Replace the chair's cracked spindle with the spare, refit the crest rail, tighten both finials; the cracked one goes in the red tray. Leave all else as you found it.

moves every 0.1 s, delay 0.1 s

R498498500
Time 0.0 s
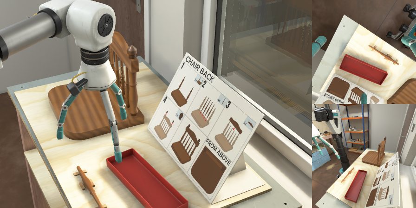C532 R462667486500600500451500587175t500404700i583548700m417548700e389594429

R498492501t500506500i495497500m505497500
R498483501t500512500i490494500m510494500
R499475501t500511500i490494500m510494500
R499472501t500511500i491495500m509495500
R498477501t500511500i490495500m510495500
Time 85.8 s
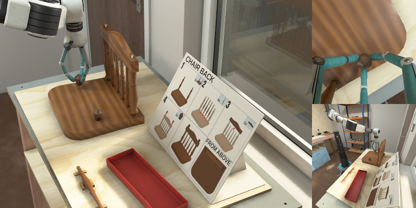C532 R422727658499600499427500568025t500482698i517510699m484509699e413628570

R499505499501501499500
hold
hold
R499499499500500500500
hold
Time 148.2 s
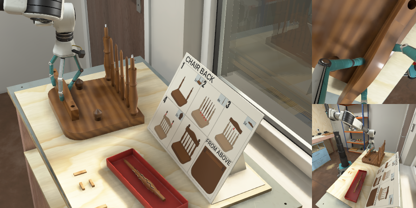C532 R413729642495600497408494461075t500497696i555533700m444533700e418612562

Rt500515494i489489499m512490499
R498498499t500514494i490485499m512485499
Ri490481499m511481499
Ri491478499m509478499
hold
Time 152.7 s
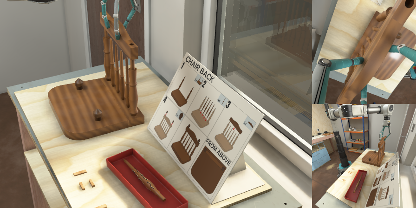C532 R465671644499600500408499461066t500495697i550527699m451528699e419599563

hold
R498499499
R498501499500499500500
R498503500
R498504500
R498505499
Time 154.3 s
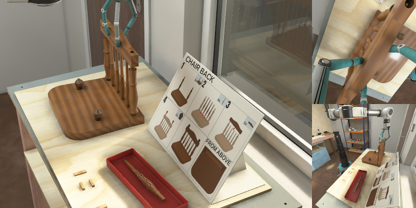C532 R465678645499600500408499461066t500494697i550527699m451528699e419601564

R498505499
R498504499
R498504499
R498504499
R498505499
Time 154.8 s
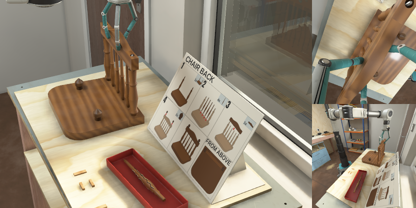C532 R465681645499600500408499461066t500494697i550527699m451528699e419601564

R498504499
hold
hold
hold
Rt500492499i512507500m488507500
Rt500492498i517510498m483510498
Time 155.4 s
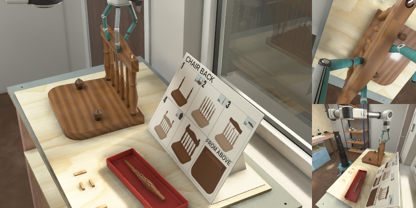C532 R465683645499600500408499461067t500494697i550528699m451528699e418602564

Rt500493497i519511497m481511497
R498499499t500490501i513509498m487508498
Rt500493503i504503501m496503501
Rt500496504i499500502m500500502
Rm503499502
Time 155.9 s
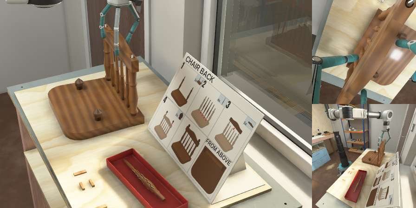C532 R465683645499600500408499461109t500480698i571540698m430540698e418602564

hold
hold
R498486499t500489500i496498500m503498500
R498473498i491495500m508496500
R495461492t500493500i488494500m511494500e501489493
R490458482i488493500m511494500
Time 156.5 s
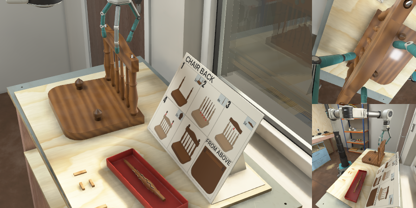C532 R465680645499600500408499461105t500471699i564537699m436537699e419601564

R483466467i488493500m511494500
R476479452499501500500i488493500m511494500
R472497444i489494500m511494500
R470514444500501500500i489494500m510493500
R473531450500501500500i489494500m510494500
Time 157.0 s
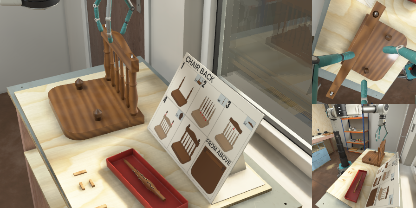C532 R458669631500600500408500461077t500470699i544525699m454527699e419598547

R477544458i490494500m510494500e492503458
R481554466i490494500m510494500e494504471
R485561473i496498500m510494500e495504483
R487564476i496498500m504498500e497503490
R487566478500500500500i499500500e499503496
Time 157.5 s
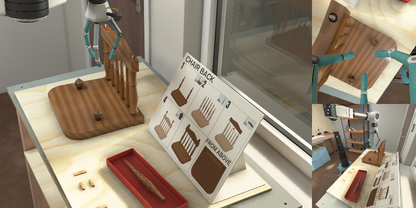C532 R450687615500600500407500462052t500470699i529517699m470517699e415598530

R488566478t500506499i492495499m506497499e499504499
R488563479t500500501i499499500m502499500e500504503
R491553484t500504499i494496499m507496499e501505506
R493541489t500497501i502501501m498501501e502505508
R496524494t500497500e501504507
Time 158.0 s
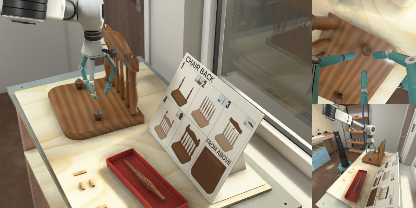C532 R445713607500600499407499462043t500472699i524514699m476514699e415599529

R497512496e501503504
hold
hold
hold
hold
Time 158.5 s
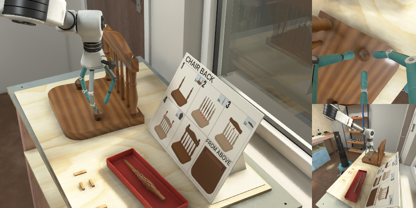C532 R445720605500600500407500462048t500469699i526515699m474515700e416600530

hold
R499498500
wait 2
R499506500t500502500i498499500m503498499
R499514500t500508498i489494497m511493497
R498520500t500502499i497498499m503498499
R498521500t500499501i503502501m497502501
R498520500
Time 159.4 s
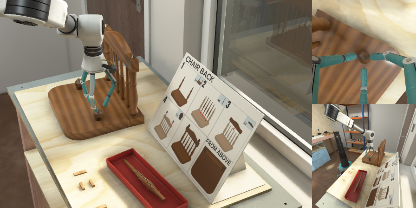C532 R445725606500600500407500462036t500474698i520512698m480512698e416601533

R498518499
R499512499
hold
hold
hold
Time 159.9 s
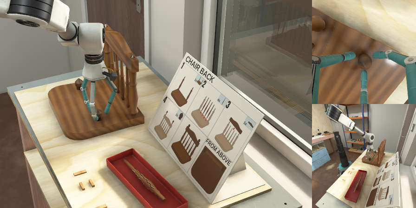C532 R445731606500600500407500462044t500472700i524514700m475514699e417603536

hold
Rt500506500i495497500m505497500
Rt500511500i491494500m510494500
R498498499t500505498i493496498m507496498
Rt500501500i499499500m501500500
Rt500506499i493496498m507496498
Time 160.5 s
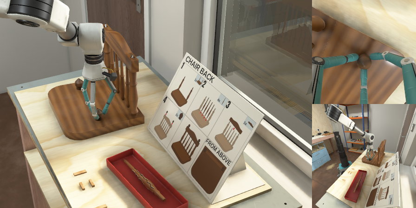C532 R445731605500600500407500462030t500479699i519510699m481511699e417603536

Rt500515497i483491495m517490495
Rt500521493i474485490m526485490
Rt500521492i474485489m527485489
Rt500520493
Ri474485489m526484489
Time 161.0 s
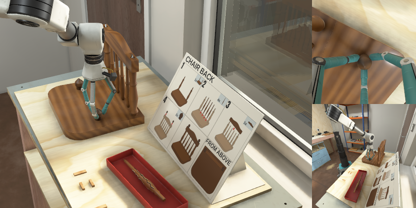C532 R445731605500600500407500462025t500483698i517510699m483511699e417603536

Rt500518494
hold
hold
R499486500
R500473500
R505455501501498500500
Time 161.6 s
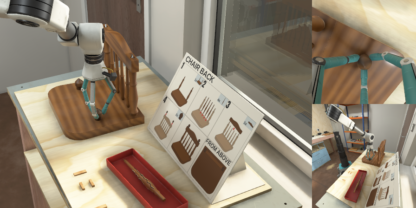C532 R445730605500600500407500462025t500483699i517510699m483510699e417603535

R509443501500496500500
R513434503500495500500
R515430503500494500500
R515429504500494500500
R516429503500494500500
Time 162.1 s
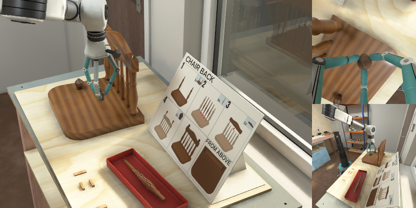C532 R449708607500600500409500458025t500483699i517510699m483510699e415599528

R519430504500493500500
R524432505499491500500
R531437507499488500500
R538443509499485500500
R544454510500483500500m527485489
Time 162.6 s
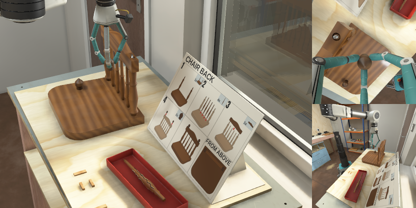C532 R460678609500600500416501446025t500483699i517510699m483510699e415597529

R544465510500483500500
R534484508500487500500
R521498505500492499500
R509504502500496499500
hold
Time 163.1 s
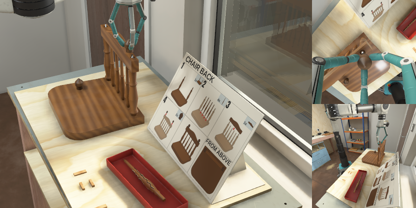C532 R475669613499600500428500431025t500483699i517510699m483511699e417598539

hold
Ri473486489
R498499499
hold
hold
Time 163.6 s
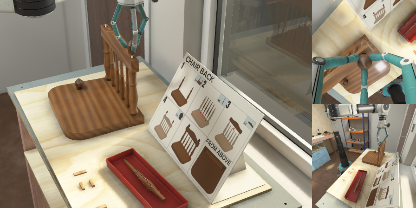C532 R476670613500600500428500430025t500483698i517510699m483511699e417598539

hold
hold
R498498499
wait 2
R498499499
R499502499
R499504500
R499505500
R498506500
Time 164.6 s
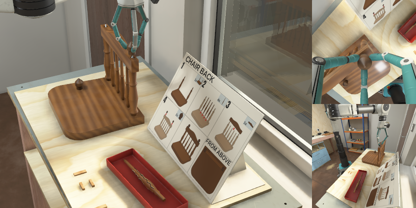C532 R476672613500600500428500430025t500483698i517510699m483511699e417599539

R498506499
R498505499
hold
R498500499m528485488
R498498499
hold
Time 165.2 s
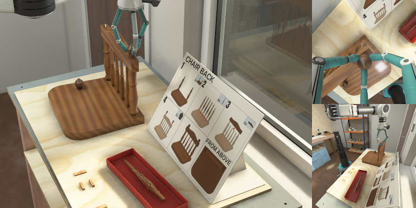C532 R476674613500600500428500430025t500483699i517510699m483510699e418599539

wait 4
R498498499500522500500
R498498499500544500500
R498498499500561500500
R498498499500567500500
R498499499500570500500
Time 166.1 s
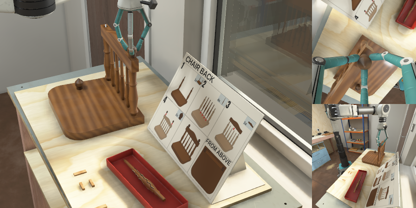C532 R476674613500600500408500461025t500483699i517510699m483511699e418599539

R497499499500570500500
R497498500500571500500
R498498500500571500500t500518494i473488489
R498499500500571500500
R498499500500570499500
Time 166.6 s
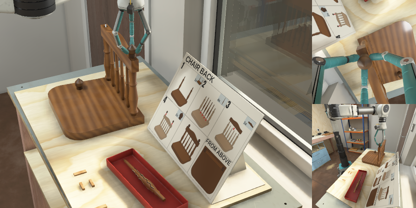C532 R476674613500600500417500556025t500483699i517510699m484511699e418599539

R498498500500570499500
R498498500500570500500
R499499500500571500500
R499499501500571500500
R499499501500571500500
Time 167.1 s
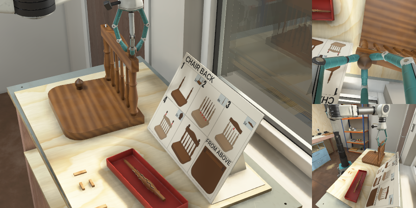C532 R475674612500600499511501599025t500482699i517510699m484511699e418599540

R499499500500571500500
R499499500500571500500i472489489m526485489
R500499500500571499500
R500499500500571499500
R500499499500571499500
